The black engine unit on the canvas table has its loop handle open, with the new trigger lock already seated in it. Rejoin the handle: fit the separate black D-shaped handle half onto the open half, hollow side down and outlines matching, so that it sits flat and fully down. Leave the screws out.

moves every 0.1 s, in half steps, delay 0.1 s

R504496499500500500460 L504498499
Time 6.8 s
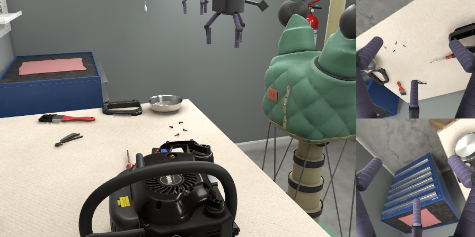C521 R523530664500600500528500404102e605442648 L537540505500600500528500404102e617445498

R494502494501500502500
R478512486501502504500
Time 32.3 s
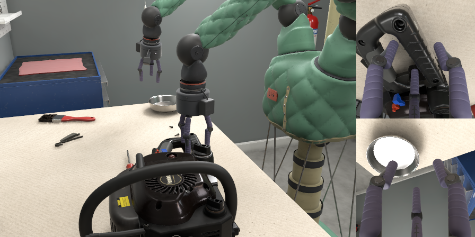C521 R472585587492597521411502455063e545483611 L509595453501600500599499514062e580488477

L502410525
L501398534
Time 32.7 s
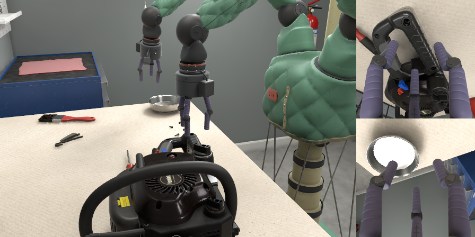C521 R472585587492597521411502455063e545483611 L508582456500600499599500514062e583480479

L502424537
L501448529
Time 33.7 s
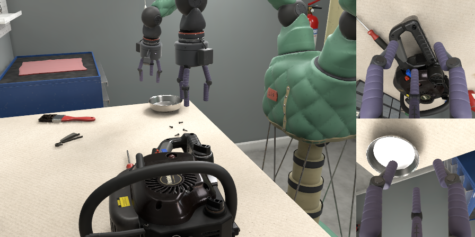C521 R472585587492597521411502455063e545483611 L508567463501600500599499514062e587472484

hold
hold
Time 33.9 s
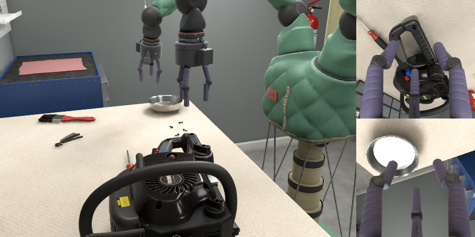C521 R472585587492597521411502455063e545483611 L508567463501600500599499514062e587472484

hold
hold
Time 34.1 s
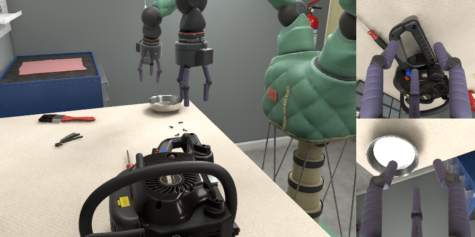C521 R472585587492597521411502455063e545483611 L508567463501600500599499514062e587472484

done
